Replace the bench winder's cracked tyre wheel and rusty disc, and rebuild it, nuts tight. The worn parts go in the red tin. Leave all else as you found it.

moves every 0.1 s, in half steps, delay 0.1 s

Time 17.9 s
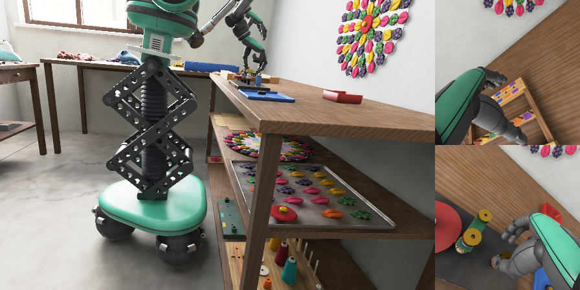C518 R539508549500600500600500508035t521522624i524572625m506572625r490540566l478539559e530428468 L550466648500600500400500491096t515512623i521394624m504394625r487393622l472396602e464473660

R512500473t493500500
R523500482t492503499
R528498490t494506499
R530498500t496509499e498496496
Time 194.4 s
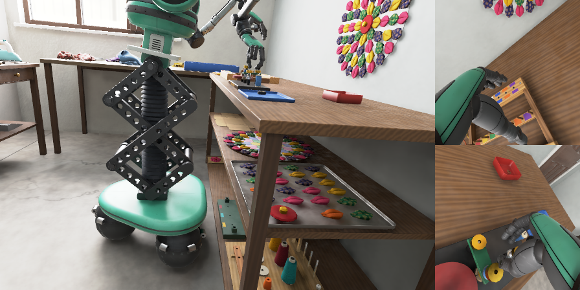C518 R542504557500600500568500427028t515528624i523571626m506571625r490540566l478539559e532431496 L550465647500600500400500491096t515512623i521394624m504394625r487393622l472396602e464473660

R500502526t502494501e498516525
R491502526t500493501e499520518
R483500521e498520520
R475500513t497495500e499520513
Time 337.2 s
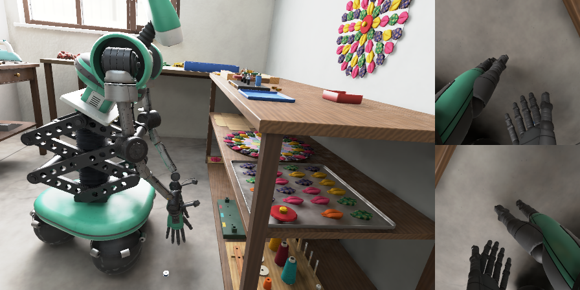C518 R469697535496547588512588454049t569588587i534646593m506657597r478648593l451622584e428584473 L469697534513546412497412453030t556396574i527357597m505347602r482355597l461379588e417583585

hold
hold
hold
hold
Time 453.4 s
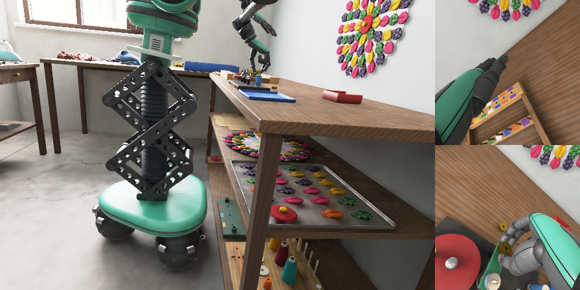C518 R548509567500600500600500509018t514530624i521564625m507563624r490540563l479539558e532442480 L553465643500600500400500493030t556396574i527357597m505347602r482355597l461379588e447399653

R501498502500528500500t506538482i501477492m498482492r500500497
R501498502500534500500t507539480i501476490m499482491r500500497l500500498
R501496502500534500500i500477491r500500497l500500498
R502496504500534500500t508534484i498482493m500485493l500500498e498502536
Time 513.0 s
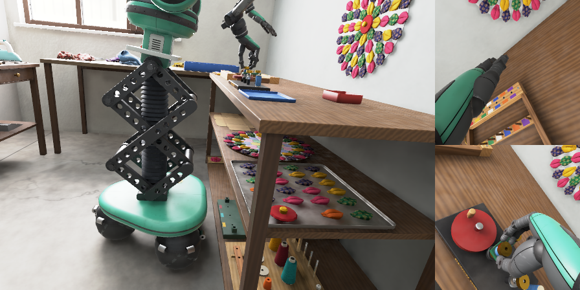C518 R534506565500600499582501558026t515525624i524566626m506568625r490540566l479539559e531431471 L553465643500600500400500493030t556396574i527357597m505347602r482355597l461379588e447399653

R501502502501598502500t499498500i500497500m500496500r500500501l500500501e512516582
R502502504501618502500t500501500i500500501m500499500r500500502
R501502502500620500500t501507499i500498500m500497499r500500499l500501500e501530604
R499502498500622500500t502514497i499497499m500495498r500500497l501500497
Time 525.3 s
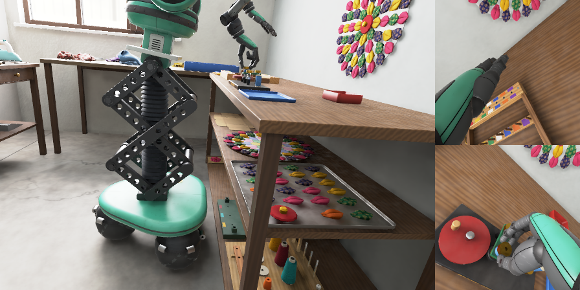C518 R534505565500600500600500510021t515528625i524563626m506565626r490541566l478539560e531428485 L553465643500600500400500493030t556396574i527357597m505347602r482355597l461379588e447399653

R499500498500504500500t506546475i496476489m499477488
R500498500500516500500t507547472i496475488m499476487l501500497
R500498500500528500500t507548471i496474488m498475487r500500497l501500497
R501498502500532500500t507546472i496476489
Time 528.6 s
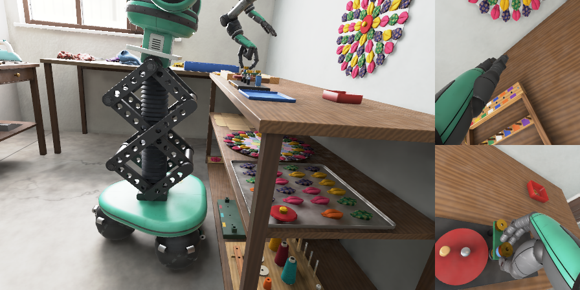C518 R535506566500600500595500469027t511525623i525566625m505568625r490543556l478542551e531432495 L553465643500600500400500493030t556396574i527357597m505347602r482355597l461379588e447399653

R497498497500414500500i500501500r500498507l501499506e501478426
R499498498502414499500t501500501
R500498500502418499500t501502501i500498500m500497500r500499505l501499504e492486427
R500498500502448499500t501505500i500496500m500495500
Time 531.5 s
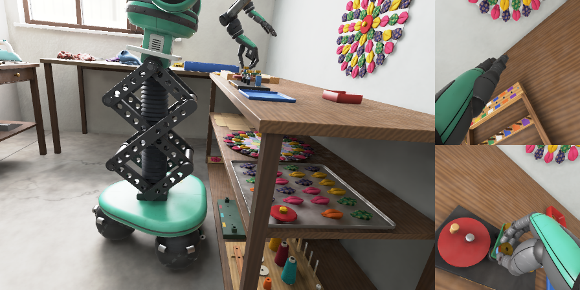C518 R534505566501600500600499503017t518531624i523561624m506565625r490543556l478542551e531429487 L553465643500600500400500493030t556396574i527357597m505347602r482355597l461379588e447399653

R501498502500516500500t505540479m499478489
R501500502501530502500t505538481i496484494m499479490
R501500502501538502500t505535483i496486495m498480491e498508531
R500500500500536500500t506533485i497488495m497482492
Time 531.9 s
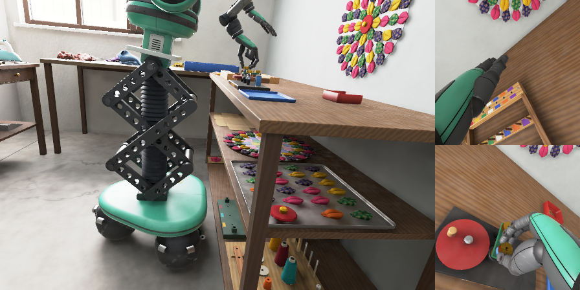C518 R534505566500600500600500493016t516531624i524560624m508565625r490543556l478542551e531430489 L553465643500600500400500493030t556396574i527357597m505347602r482355597l461379588e447399653

R501500497498522501500t508530487i498490496m499483492
R500500496498510501500t510528489i499492497m501483493
Rt510527489m500481492
R500500496500502500500
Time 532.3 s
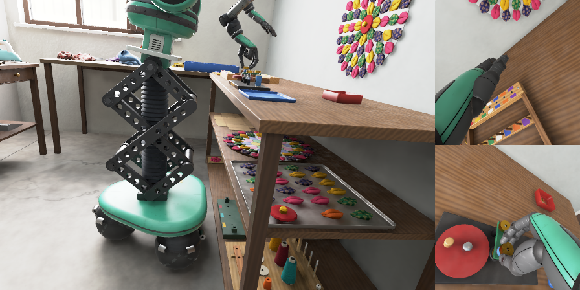C518 R534505567500600500597500476017t512531624i523560624m506567626r490543556l478542551e531431494 L553465643500600500400500493030t556396574i527357597m505347602r482355597l461379588e447400653

R500500496500504500500t511532486i498489496m498479490
R500500496500518500500t513546473i497481492m499471485l500500501
R501500497500528500500t513549469i496479490m500469483
R501500497500522500500t513549468i495478489
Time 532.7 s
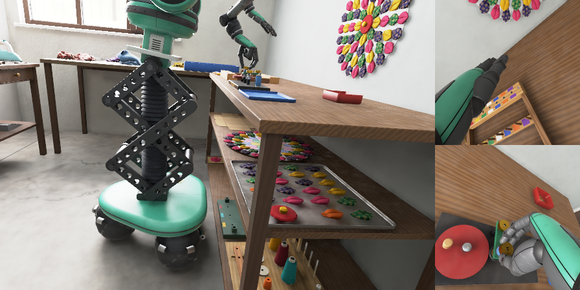C518 R534505566500600500596500471016t513532624i524560624m504566625r490543556l478542551e531432495 L553465643500600500400500493030t556396574i527357597m505347602r482355597l461379588e447400653

Ri496479490l501500500
Rt517548469m501470484
Rt516546471i494482491m501471484
R504500498500504500500t514543475i493483492m500473486
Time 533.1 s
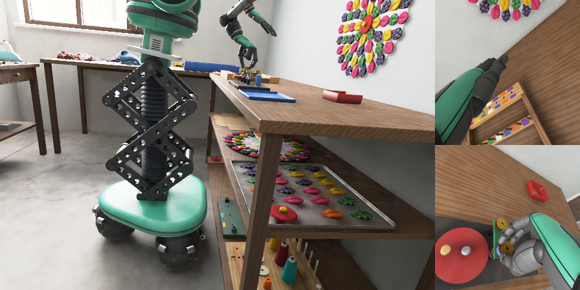C518 R534505566500600500593500463014t512533623i527558624m504565625r490543556l478542551e531433496 L553465643500600500400500493030t556396574i527357597m505347602r482355597l461379588e447400653

R504500498500516500500t514541477i493483492m500474487
R504500498500528500500t514540478i495484492m500475487
R503500497499522503500t516539479i496484493m499476488e500518509
R499500494499510503500t505534482i497487494m500475487
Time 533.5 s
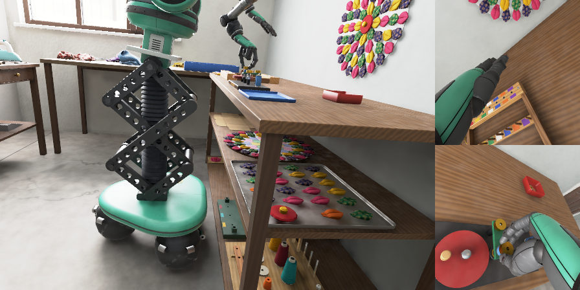C518 R535505567501600501588499453012t520535623i524558623m505566625r490543556l478542551e531434498 L553465643500600500400500493030t556396574i527357597m505347602r482355597l461379588e447400653

Rt494521487i497487494m500480490
Rt493517490
R487496506t495518490i499484494m500484492
R486490504t495508496i500489497m501488495r500499502l500499501e500504500
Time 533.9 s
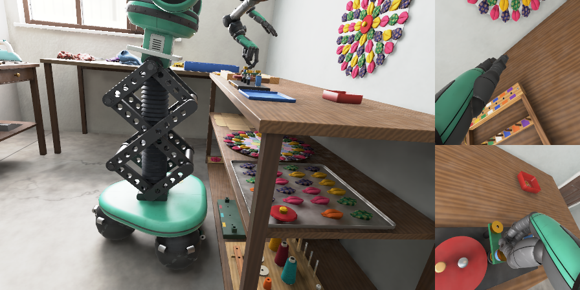C518 R536506565500600500586500449000t527554616i521557622m504557622r490543556l478542551e531436498 L554465642499600500400499494030t556396574i527357597m505347602r482355597l461379588e447399653

R486482504t491490505i502499501m503498500r500499504l500499502e501506497
R486476504t489478507i502507502m505506502r500497507l501498507
R488472503t489479507i502505502m503504501r500498508
R493480503t492480504i501509501m502509500l500499505
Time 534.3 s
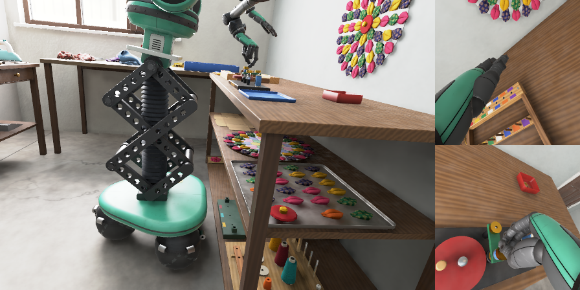C518 R535503565500600500586500449000t523546620i523559624m505560625r490541560l478541554e531436497 L554465643500600500400500493030t556396574i527357597m505347602r482355597l461379588e447399653

R501488502t497488501i500508500m501509500r500500502l500499502e498484501
Ri500506500m500506500r500500501e498484501
Rl500500501
hold
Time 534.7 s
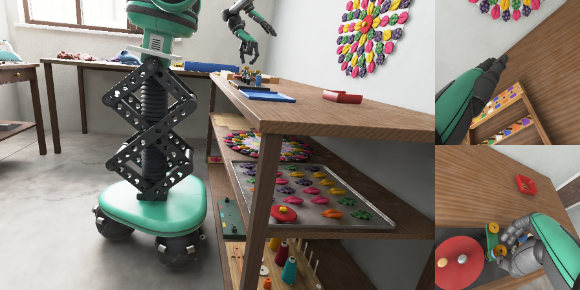C518 R535500566500600500586500449028t515526624i524568625m507569625r490540565l479539559e531434498 L553465643500600500400500493030t556396574i527357597m505347602r482355597l461379588e447399653

hold
R497498499500460500500
R498498496499422498500
R498498494501408497500e503472427
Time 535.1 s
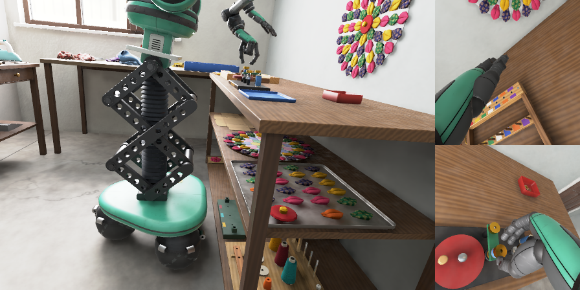C518 R534500566500600500592500460029t515525624i524569626m506569625r490540566l478539560e531433495 L553465643500600500400500493030t556396574i527357597m505347602r482355597l461379588e447399653

R497500497502414499500
R497504499500446500500
R500512500500480500500
R501524502
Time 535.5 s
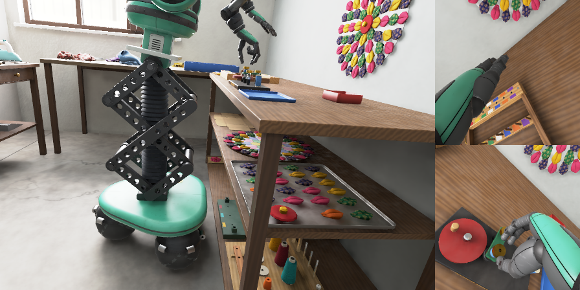C518 R534500565500600500599500516029t515525624i524569626m506569625r490540566l478539560e531429481 L553465643500600500400500493030t556396574i527357597m505347602r482355597l461379588e447399653

R500530500t500502500i500497500m500497500
R500520500t500504500i500494500m500495500
hold
Rt500504500i500494500m500495500
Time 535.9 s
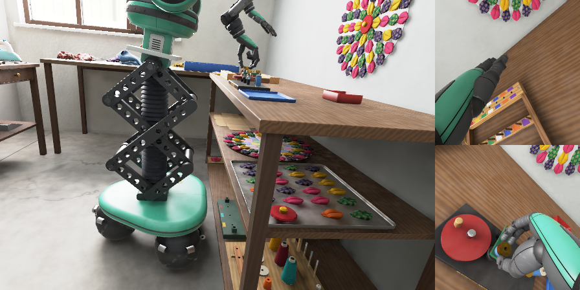C518 R534505565500600500598500518025t515526624i524567626m506567625r490540566l478539560e532432482 L553465643500600500400500493030t556396574i527357597m505347602r482355597l461379588e447399653

Rt501500500i500499500m500499500
Rt502520494i498490497m500490496r500501499l501500499
Rt505540481i497480491m499481490r500500497l501500497
Rt507551469i496473487m498474485
R499498498500502500500t507549470r500500497
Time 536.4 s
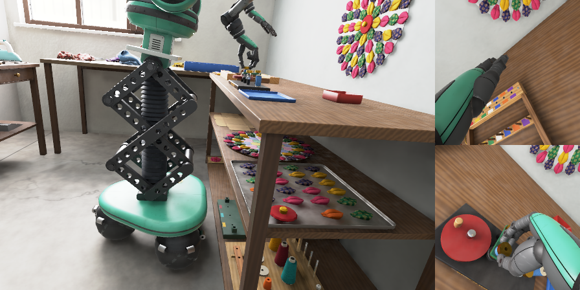C518 R534505566500600500598500518018t516530624i524562625m507564625r490540565l479539559e532432482 L553465643500600500400500493030t556396574i527357597m505347602r482355597l461379588e447399653

R500498500500514500500t507549469i495473487m498473485r500500497l500500498e499494513
R500498500500528500500l501500498
R500498500500534500500t507546472i497475488m498474486r500500497l501501498
R500500500500534500500t507542477i496479491m498477489r500500497l500501498
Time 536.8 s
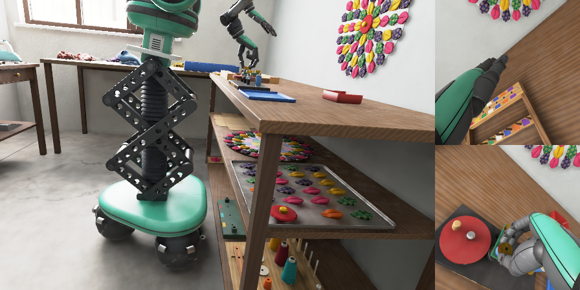C518 R534505566500600500600500507016t514531624i524560625m507564625r490540561l479539556e532431485 L553465643500600500400500493030t556396574i527357597m505347602r482355597l461379588e447399653

R500500500500534500500t507538481i496482493m499479490l500500498
R502498499500532500500t509534484i497485494m497481491r500501497l500500498
R500500500498520501500t510531487i498487495m494482492l500501498
Rt512528490i498489496m497483493
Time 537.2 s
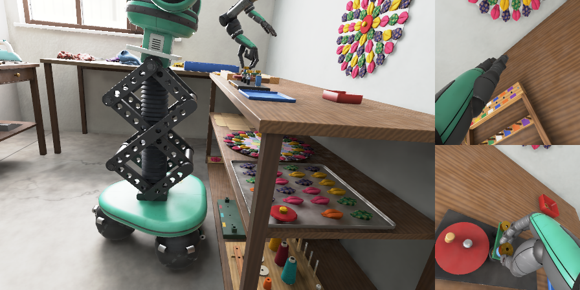C518 R534505566500600500599500483016t509531623i523559625m508565626r491540558l479540553e532434491 L553465643500600500400500493030t556396574i527357597m505347602r482355597l461379588e447399653

R500498496500502500500t512526491i498491497r499501499l500501499
Rt512525491i498492497m498482492l500501499
R500500496500504500500t512525491r499502499
R500500496500516500500t512526490
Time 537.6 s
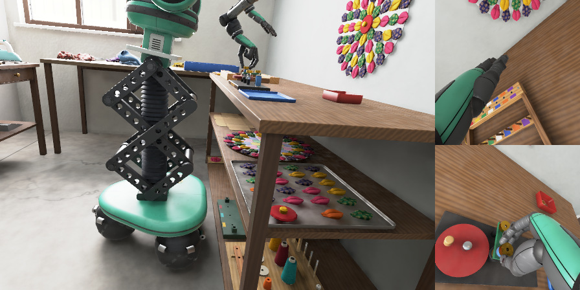C518 R534505566500600500598500480017t510530624i524559625m507566626r490541556l478541551e532435492 L553465643500600500400500493030t556396574i527357597m505347602r482355597l461379588e447399653

R500500496501528502500t513530488i498489496m498480491
R500500496501522502500t513533486i497488495m498479490e498502516
Rt513534484i497488495m498477489
Rt514534484
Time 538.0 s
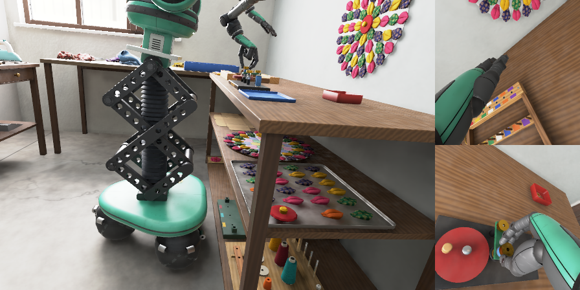C518 R534505567500600501595500467017t511530624i524558624m507566626r490543556l478542551e531436494 L553465643500600500400500493030t556396574i527357597m505347602r482355597l461379588e447399653

hold
Rt512527489i498491496m498482492
Rt504509498i499497499m499494498
Rt500499500i500501500m499500500
Rt500499500i500501500m499501500
Rt501499500i500502500m500502500
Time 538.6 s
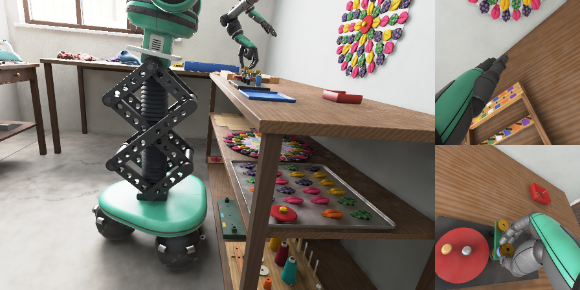C518 R535505567500600501594500467019t510529624i524559625m508567626r490543556l478542551e531435495 L553465643500600500400500493030t556396574i527357597m505347602r482355597l461379588e447400653

Rt501498500i500502500m500502500
hold
Ri499501500
Rm500498500
hold
Ri499499499
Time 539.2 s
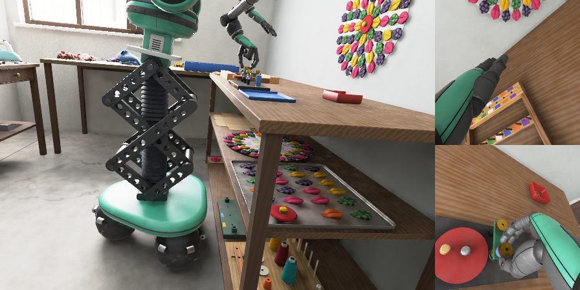C518 R535505566500600500594500466025t510526624i524563625m507569626r490543556l478542551e531435494 L553465643500600500400500493030t556396574i527357597m505347602r482355597l461379588e447400653

R499500498500504500500t500497500i499503499m500502500r500500501l500500501
R498500496500526500500t502498500i499506499m499502499r500499504l501498503
R497498497500544500500t505502501i500503501m499495499r500498510l501497509e497528523
R497498499498532501500t504505500i501504501r500498509
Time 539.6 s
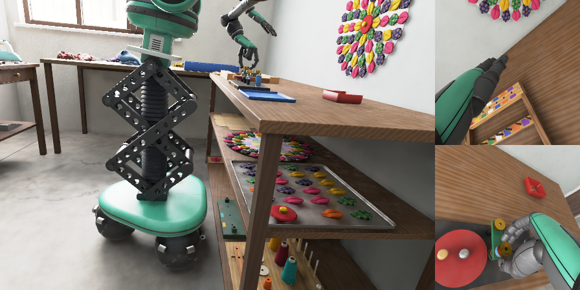C518 R534505565500600501589500454029t511524624i523567624m507569626r490542558l478541553e531436496 L553465643500600500400500493030t556396574i527357597m505347602r482355597l461379588e447400653

Rt503505501i501503501l500499505
Rt501505500m499500500
Rt502519494i499490498m499490496r500500499l500500499
Rt505538482i498478493m499480490r500500497l501500497
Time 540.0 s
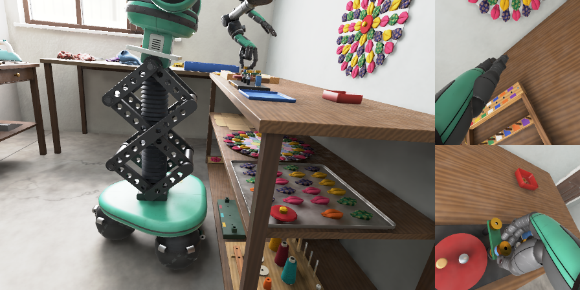C518 R534505565500600500584500446025t515528625i524570625m506566626r490540566l478539560e531439498 L553465643500600500400500493030t556396574i527357597m505347602r482355597l461379588e447399653

R502500499500502500500t506544475i497476491m499476487
R502500499500514500500t505542477r500500497l501501497e500524504
R504500498500528500500t503537481i497484494m499479490r500500497l501501497e498542510
R504500498500534500500
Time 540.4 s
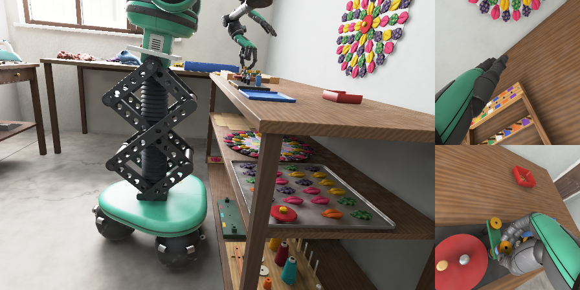C518 R534505566500600500580500440018t515532624i523564624m507565625r490540562l479539556e531441499 L553465643500600500400500493030t556396574i527357597m505347602r482355597l461379588e447399653

R503500501500534500500t505538480r500500497l500500498e495508518
R503500501500534500500t507541478i498485494m496477488r500501497l500500498e494490522
R503500501500532500500t509538480i498486495m495478489l500500498e495484519
R502498499500520500500t510532486i498491497m497480491r500501497l500501498
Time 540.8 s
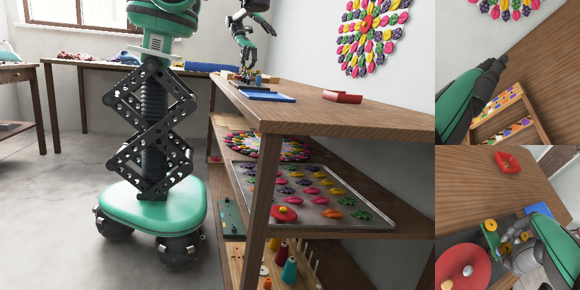C518 R535505566500600500562500422017t509531623i524561623m505565625r490541559l479540553e530445503 L553465643500600500400500493030t556396574i527357597m505347602r482355597l461379588e447399653

Rt511532486i497490497l500501498
Rt512534483i497488495m501480490r500501498
Rt512535483i497487495l500501499
R504498498500502500500t513539479i497484494m501477488r500502499
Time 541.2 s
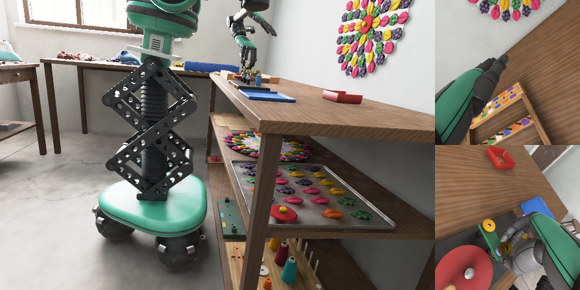C518 R534505566500600500558500418016t510532623i524562624m503564625r490542556l478541551e529444504 L553465643500600500400500493030t556396574i527357597m505347602r482355597l461379588e447399653

R503498497500516500500t514546472i496481492m502474486e498492505
R503498497500528500500t515547470i496480491e496486515
R503498497500520500500t516549468i496476490m504473485
R503498497500508500500t516549469
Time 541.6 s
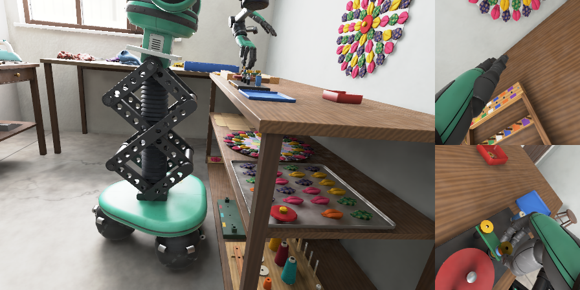C518 R535505566500600500548500412015t509533623i524562624m504563625r490543556l478542551e529442506 L553465643500600500400500493030t556396574i527357597m505347602r482355597l461379588e447399653

Rt517548470i497476490m500472485
R504500500502502499500t515548471i504475490m500476487
Rt515547473i504477491m500478488
R505500502t514545475i504478491m500479489
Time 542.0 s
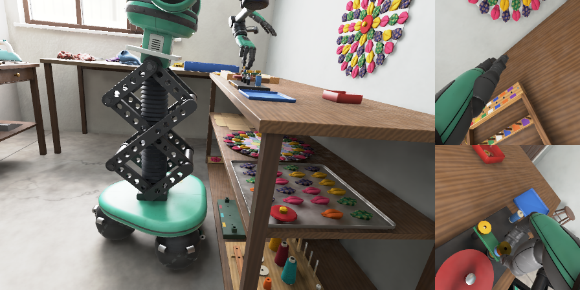C518 R534505565500600500546500411017t510531623i517564625m505561625r490543556l478542551e529442506 L553465643500600500400500493030t556396574i527357597m505347602r482355597l461379588e447399653

Rt510535485i503482494m499484493
Rt503513497i499494499m499494498
R508500503t499499500i497500500m501501500
Rt499499500i497501500m501502500
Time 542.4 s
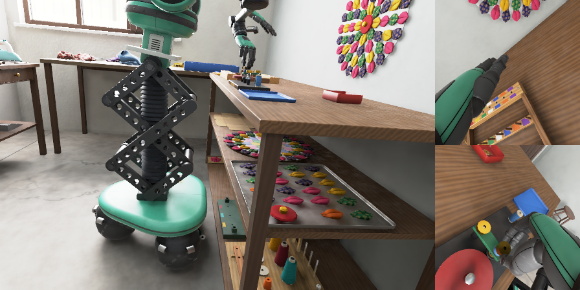C518 R534505565500600500546500411018t511530624i520565625m504561625r490543556l478542551e529442506 L553465643500600500400500493030t556396574i527357597m505347602r482355597l461379588e447399653

Rt500499499i497502499m501502499
Rt501499499i498502499m500502499
Rt501499500
Rt501499500i499500500m501501500
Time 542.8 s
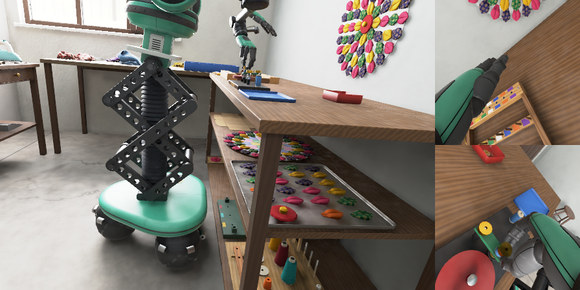C518 R535505566500600500546500411024t510527623i517567624m505565624r490543556l478542551e529442506 L553465643500600500400500493030t556396574i527357597m505347602r482355597l461379588e447399653

Rt505499501i507500501m502502501r500497510l501497509
hold
Ri506501501
R500500500500492500500t502502500i501502500m500499500l500500502
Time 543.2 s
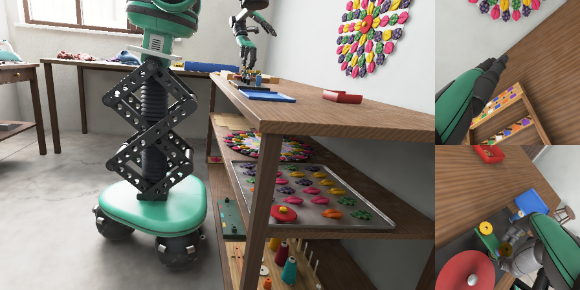C518 R535505566500600500546500411026t514526624i523568625m506567625r490540564l479539559e529442506 L553465643500600500400500493030t556396574i527357597m505347602r482355597l461379588e447399653

R497500499500454500500i500502500m500500499e508500477
R495500498500414500500t500499500m500501500e513510451
R495498498499396498500t500498500m500502500e515486439
R499496498501392497500t500497500
